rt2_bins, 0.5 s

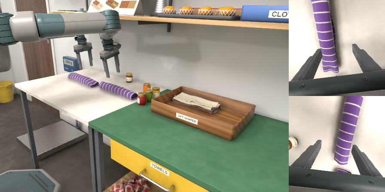R 724 -146 130, 19 0 -98, -98 0 -19, 84. L 721 145 130, 11 0 -99, 99 0 11, 84. Base. Camera -267 -1226 529, 72 59 -36, 64 -77 3

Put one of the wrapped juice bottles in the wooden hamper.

0 122 115 125 128 134 128 87 119 150 125 128 141 128 88 128 128 128
